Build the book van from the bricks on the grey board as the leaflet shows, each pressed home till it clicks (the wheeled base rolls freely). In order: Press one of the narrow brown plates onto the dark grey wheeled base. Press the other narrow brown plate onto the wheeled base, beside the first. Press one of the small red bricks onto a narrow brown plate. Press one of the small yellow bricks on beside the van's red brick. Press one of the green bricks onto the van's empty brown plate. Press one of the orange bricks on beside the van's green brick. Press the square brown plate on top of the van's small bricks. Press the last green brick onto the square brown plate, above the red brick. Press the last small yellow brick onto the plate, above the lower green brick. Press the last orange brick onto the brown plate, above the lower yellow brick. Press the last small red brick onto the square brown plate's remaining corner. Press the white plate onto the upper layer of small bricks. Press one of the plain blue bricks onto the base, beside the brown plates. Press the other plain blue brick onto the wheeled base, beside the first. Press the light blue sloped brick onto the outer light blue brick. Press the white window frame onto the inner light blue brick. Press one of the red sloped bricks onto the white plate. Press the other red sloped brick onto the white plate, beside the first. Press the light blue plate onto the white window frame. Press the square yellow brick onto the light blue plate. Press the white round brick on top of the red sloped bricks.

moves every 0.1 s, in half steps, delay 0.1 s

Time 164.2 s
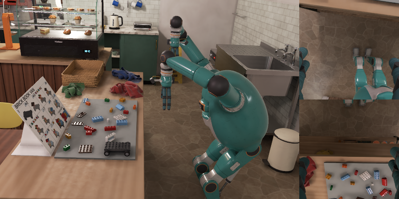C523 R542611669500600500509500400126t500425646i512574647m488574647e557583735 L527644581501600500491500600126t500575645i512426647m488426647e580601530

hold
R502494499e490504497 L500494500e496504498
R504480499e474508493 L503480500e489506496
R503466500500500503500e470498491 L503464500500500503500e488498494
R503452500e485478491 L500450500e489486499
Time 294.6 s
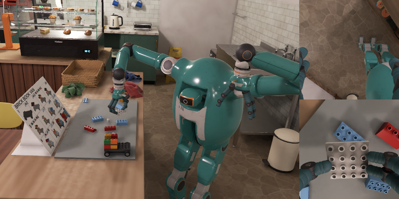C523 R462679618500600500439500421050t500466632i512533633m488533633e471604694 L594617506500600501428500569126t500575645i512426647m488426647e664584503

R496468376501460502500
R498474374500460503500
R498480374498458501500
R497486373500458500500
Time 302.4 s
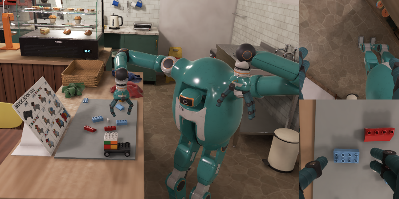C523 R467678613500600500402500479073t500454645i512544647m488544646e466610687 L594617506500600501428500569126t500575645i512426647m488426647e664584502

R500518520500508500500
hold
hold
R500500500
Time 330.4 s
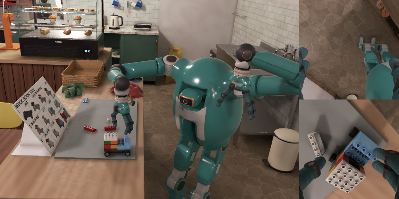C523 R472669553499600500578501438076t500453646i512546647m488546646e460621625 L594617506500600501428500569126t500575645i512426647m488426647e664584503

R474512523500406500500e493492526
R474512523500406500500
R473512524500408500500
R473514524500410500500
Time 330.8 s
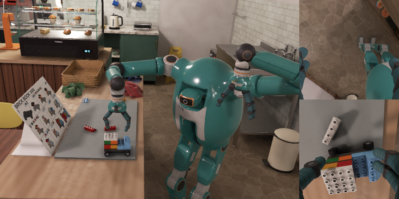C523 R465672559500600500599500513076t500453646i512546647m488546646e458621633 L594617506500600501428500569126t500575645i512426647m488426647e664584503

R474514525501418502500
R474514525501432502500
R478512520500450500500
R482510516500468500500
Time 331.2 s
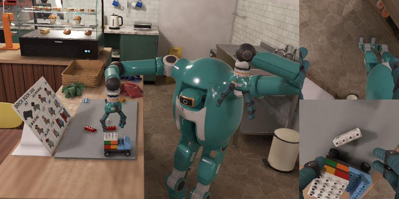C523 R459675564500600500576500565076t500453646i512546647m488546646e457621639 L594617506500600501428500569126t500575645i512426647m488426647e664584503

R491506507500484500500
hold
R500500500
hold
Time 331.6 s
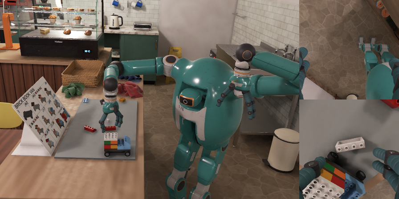C523 R458675565500600500569500573076t500453646i512546647m488546646e457621640 L594617506500600501428500569126t500575645i512426647m488426647e664584503

R500504500
R500526503500502500500
R500548503
R500552503500502500500
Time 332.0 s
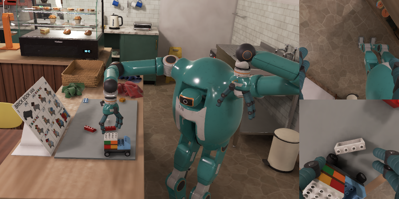C523 R458681566500600500570500572076t500453646i512546647m488546646e457624640 L594617506500600501428500569126t500575645i512426647m488426647e664584503

R498542501
R500530500
R502518499
R502508499
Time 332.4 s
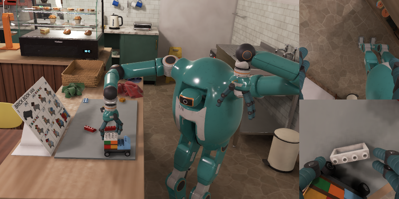C523 R457687566500600500570500571076t500453646i512546647m488546646e458627640 L594617506500600501428500569126t500575645i512426647m488426647e664584503

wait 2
Rt500504500i500496500m500495500
Rt500512500i500488500m500487500
Rt500512500i500488500
Rt500511500i500488500m500488500
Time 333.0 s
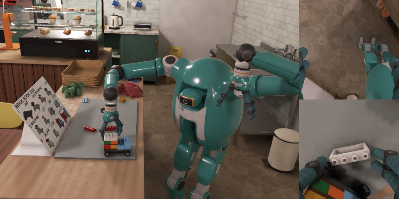C523 R458688566500600500570500571062t500460646i512539647m488539646e458627640 L594617506500600501428500569126t500575645i512426647m488426647e664584503

Rt500499500i500501500m500488500
Rt500505499i500496499m500498500
Rt500516496i500487498m500494498
Rt500527493i500479496m500488496
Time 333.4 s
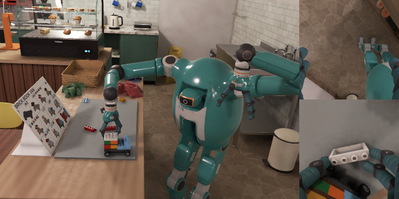C523 R458688566500600500570500571055t500462646i512539647m488528646e458627640 L594617506500600501428500569126t500575645i512426647m488426647e664584503

Rt500527492i500476495m500486496
R500490500t500526493i500470494m500487497
R500476500500498500500t500524493i500466493
R502454499500490500500i500464492
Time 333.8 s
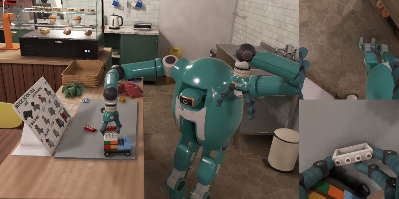C523 R458686566500600500570500572042t500470644i512543647m488514642e458626640 L594617506500600501428500569126t500575645i512426647m488426647e664584503

R505434496500480500500
R512416486500464500500e498454484
R521410471500452500500
R539422449500444500500
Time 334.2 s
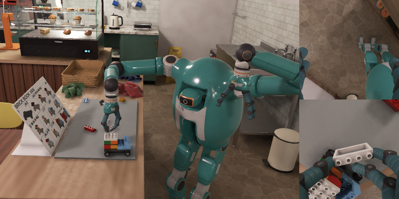C523 R460671564500600500553500585041t500470644i512543647m488511642e457617637 L594617506500600501428500569126t500575645i512426647m488426647e664584503

R555442431500440500500
R557474427501450502500
R551500435501464502500
R537512453500478500500
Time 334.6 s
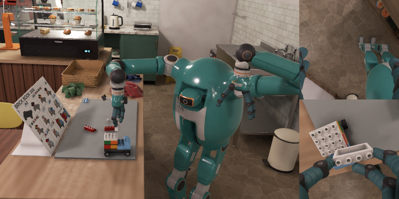C523 R471661549500600500516500599041t500470644i512543647m488511642e461615620 L594617505500600501428500569126t500575645i512426647m488426647e664584502

R525510470499488498500
R512506486
hold
hold
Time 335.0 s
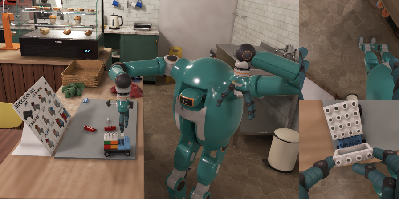C523 R476663543501600500508500600040t500470644i512543647m488511642e463616616 L594617506500600501428500569126t500575645i512426647m488426647e664584503

hold
R498514497504500502500
R497526492508500504500
R499538493507500502500
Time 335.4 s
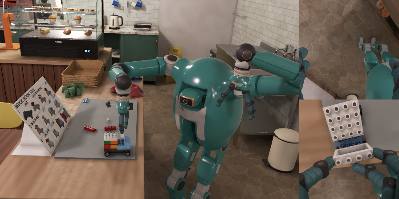C523 R475666543499600503508497600040t500470644i512543647m488511642e464617614 L594617506500600501428500569126t500575645i512426647m488426647e664584503

R503542498
R503536500
R503524500
R503516500
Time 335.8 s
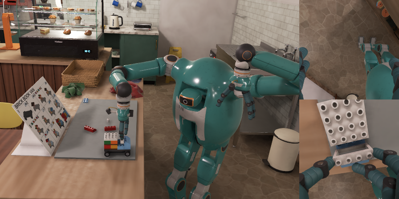C523 R475673543499600505508496600040t500470644i512543647m488511642e465620613 L594617506500600501428500569126t500575645i512426647m488426647e664584503

R500510500t500521494
R500504500
hold
hold
hold
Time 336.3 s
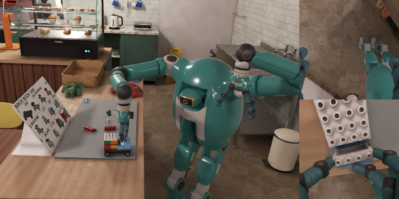C523 R476675543499600504508496600041t500469645i512543647m488511642e465622613 L594617506500600501428500569126t500575645i512426647m488426647e664584503

R498502501
R498506501
R500510500
R500516500
R500520500500500500500
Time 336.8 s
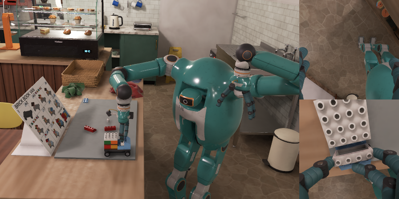C523 R476675543499600504508496600041t500470645i512543647m488511642e465622613 L594617506500600501428500569126t500575645i512426647m488426647e664584503

R500520500
hold
hold
hold
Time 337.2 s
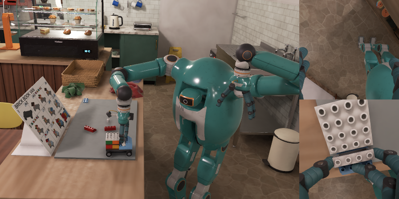C523 R476676543498600504508496600041t500470645i512543647m488511642e465623613 L594617506500600501428500569126t500575645i512426647m488426647e664584503

hold
hold
R504520502497500510500
R510526503496500521500e498498501
R511526501500500526500t500525492i500468494
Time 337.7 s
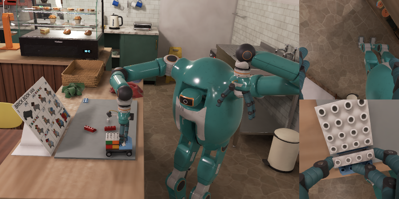C523 R476676542495600503508497600040t500470644i512543647m488511642e465623613 L594617506500600501428500569126t500575645i512426647m488426647e664584503

R510524503503500523500
R505522503501500514500
R501522504
hold
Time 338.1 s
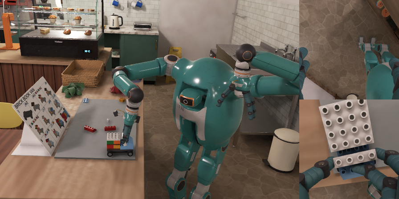C523 R478677542478598503509499600039t500472644i512545646m488511641e466621611 L594617505500600501428500569126t500575645i512426647m488426647e664584502

hold
hold
hold
hold
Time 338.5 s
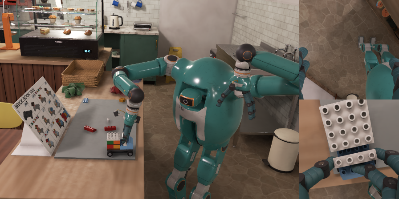C523 R477677542478598503509499600039t500472644i512545646m488511641e466621611 L594617506500600501428500569126t500575645i512426647m488426647e664584502

R504524505497500510500
R508526507496498521500
R509528505500500523500
R507530505504502522500
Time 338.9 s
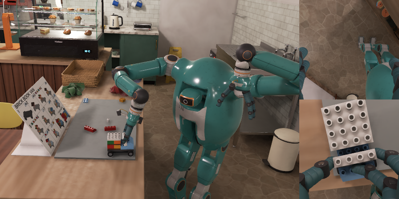C523 R478677542468595501508502600039t500471644i512545646m488510640e466620610 L594617506500600501428500569126t500575645i512426647m488426647e664584503

R504530505501502514500
R501528504499500506500
hold
R495530504500500500500
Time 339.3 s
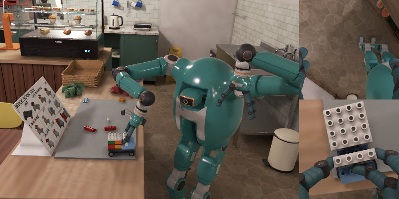C523 R479677542460591502508502600039t500471644i512545646m488510639e468620607 L594617506500600501428500569126t500575645i512426647m488426647e664584502

hold
hold
hold
R498514504
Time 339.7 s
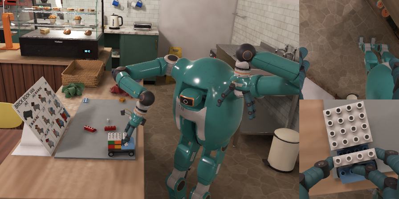C523 R479677542460592501508502600039t500471644i512545646m488510639e468620607 L594617506500600501428500569126t500575645i512426647m488426647e664584502

R498500504
R495494504
R497488502501500494500
R498478501502502458500
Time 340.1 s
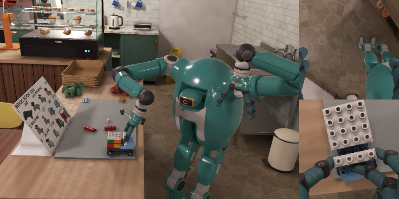C523 R479676543462593502508501600039t500472644i512546647m488511641e467619608 L594617505500600500428500569126t500575645i512426647m488426647e664584502

R497472500505504425500
R496480498501502443500t500521492i500465493m500498499
hold
R502500499500500497500
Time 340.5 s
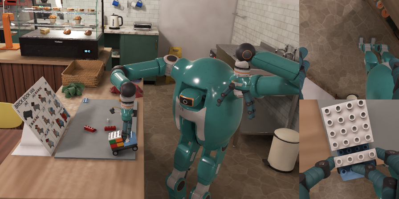C523 R479672543498600503509497600039t500472644i512546647m488511641e464620613 L594617506500600500428500569126t500575645i512426647m488426647e664584503

hold
hold
hold
R494504499
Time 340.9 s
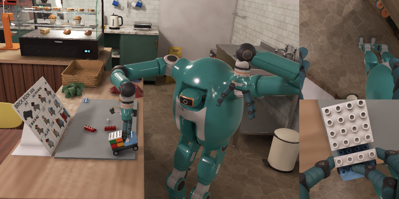C523 R479672543499600504509497600039t500472644i512546647m488511641e464620613 L594617506500600500428500569126t500575645i512426647m488426647e664584503

R490506500
R481508502
R476510501
R473512501
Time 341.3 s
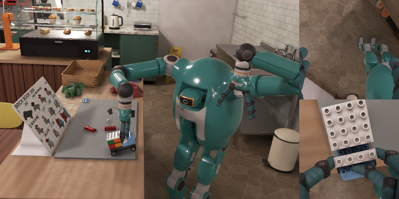C523 R476673543499600504509497600039t500472644i512546647m488512642e464620614 L594617506500600500428500569126t500575645i512426647m488426647e664584503

R474514503t500521493m500497498
R480514500
R486514501
R493512501m500502502
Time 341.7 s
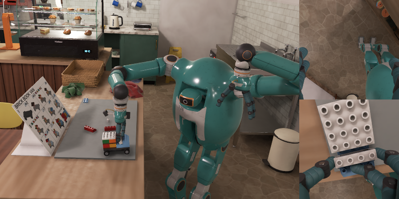C523 R471676543499600504509496600038t500472644i512546647m488509640e464621615 L594617506500600501428500569126t500575645i512426647m488426647e664584503

R496510501
hold
hold
R501500502t500516495i500473497
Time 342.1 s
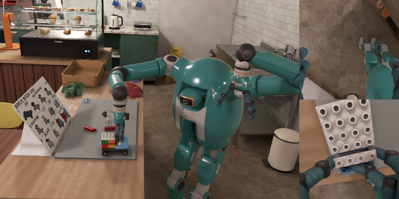C523 R471677543498600504509496600039t500472644i512546647m488511642e464622615 L594617506500600501428500569126t500575645i512426647m488426647e664584503

R500498503t500506499i500491500
R498496501t500499500i500501500
R500494500t500498500i500502500m500502500
R501494502499500496500t500497500i500503500m500504500
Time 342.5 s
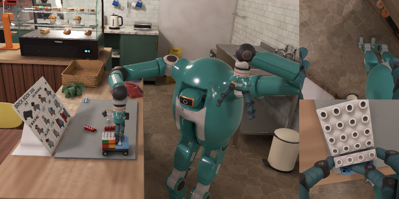C523 R470676543499600504509496600043t500470644i512548647m488512642e464621615 L594617506500600501428500569126t500575645i512426647m488426647e664584503

R501496504498500491500t500496500i500503500m500505500
R502496506497498490500t500486501i500511500m500524504
R502496506499498488500t500484501i500511500m500530504
R502498506499498488500i500506500m500526503
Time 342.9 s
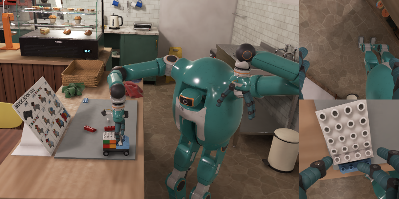C523 R471675544506600502508497600069t500458645i512557647m488532646e463622617 L594617506500600501428500569126t500575645i512426647m488426647e664584503

R502500506498500491500i500499499m500515501
R501500504499500496500t500497500i500496499
Ri500495500m500503500
R500500500i500494500
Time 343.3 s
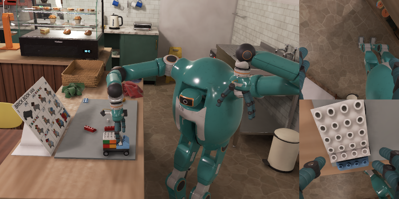C523 R471674545510599501507498600082t500452646i512555647m488546647e462622618 L594617506500600501428500569126t500575645i512426647m488426647e664584503

Ri500493500
hold
hold
R500480500t500499500i500499500m500502500
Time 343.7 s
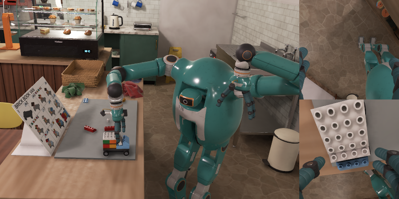C523 R471674545510599502508498600079t500452646i512548647m488547647e462622618 L594617506500600501428500569126t500575645i512426647m488426647e664584503

R500460500500506500500
R500464500501534504500
R501482502503562510500
R500492500507580512500
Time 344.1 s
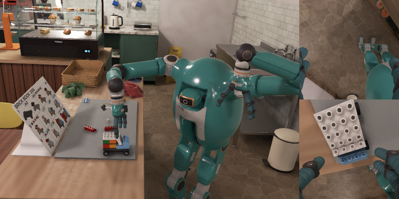C523 R471668545506600500532498595081t500451646i512548647m488548647e462619618 L594617506500600501428500569126t500575645i512426647m488426647e664584503

R500492500510590513500e504486486
R499492498511594511500e507484479
R499492498513596510500e511488476
R496496501515596506500e513494472
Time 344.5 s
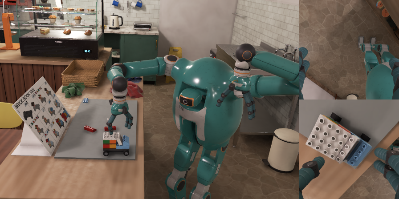C523 R471666545500600507586497551081t500451646i512548647m488549647e464617614 L594617506500600501428500569126t500575645i512426647m488426647e664584503

R493496501517594505500e513480475
R491502502517594502500
R493500501516594498500e508492481
R491504502516594495500
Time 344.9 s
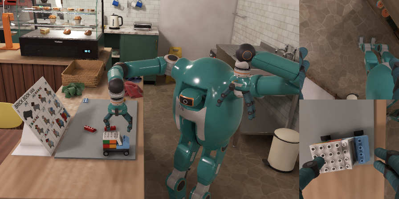C523 R470666546508598518598495481081t500451646i512548647m488549647e466614609 L594617505500600501428500569126t500575645i512426647m488426647e664584503

R491504502515594493500
R492506503513594490500
R491506505511592489500
R491506505509582488500e488510527
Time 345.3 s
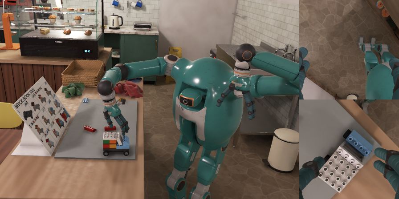C523 R468667546528595516561495421081t500451646i512548647m488549647e466617610 L594617506500600501428500569126t500575645i512426647m488426647e664584503

R494508505506568488500e486508531
R495506504503550490500
R497506502501532494500
R498502501500516497500
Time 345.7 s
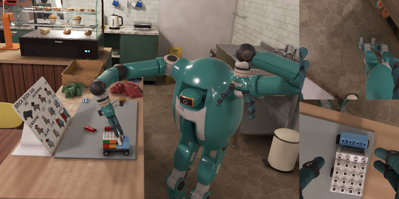C523 R468668547538592505525495403081t500451646i512548647m488549647e463619616 L594617506500600501428500569126t500575645i512426647m488426647e664584503

hold
R500500500
hold
R500502500
R507512499
R514524502499500498500
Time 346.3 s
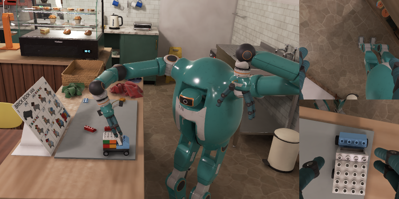C523 R468668547539592504523495403081t500451646i512548647m488549647e463620617 L594617506500600501428500569126t500575645i512426647m488426647e664584503

R514526502
R508520501499500498500
R506514501
R506510501
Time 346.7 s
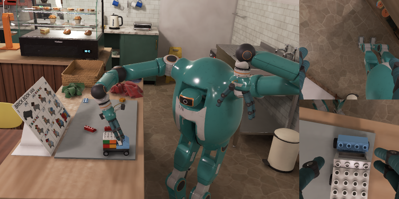C523 R470673547540592504523494403081t500451646i512548647m488549647e463622618 L594617506500600501428500569126t500575645i512426647m488426647e664584503

R503506500
hold
hold
hold
Rt500508500i500491500m500492500
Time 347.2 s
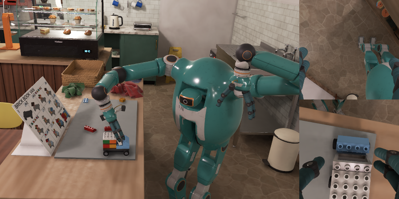C523 R471674547540592504523494403081t500451646i512548647m488549647e463623618 L594617506500600501428500569126t500575645i512426647m488426647e664584503

Rt500512500i500488500m500488500
Ri500488500m500488500
Rt500509500i500488500m500498500
Rt500511500i500488500m500502500
